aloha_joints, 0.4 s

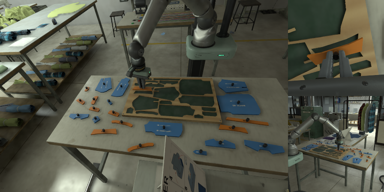R joints 42 44 5 87 -4 49 -22, 496 -368 67, 0 0 -100, -24 -97 0, 11. Torso joints 522. Base. Camera 1103 -180 616, -68 -21 -71, -18 98 -12
[0.733, 0.769, 0.079, 1.525, -0.072, 0.851, -0.384, 0.10, 0.522, 0.000, 0.000, 0.000]

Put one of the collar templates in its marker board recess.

[0.732, 0.798, 0.076, 1.536, -0.074, 0.811, -0.384, 0.00, 0.522, 0.000, 0.000, 0.000]
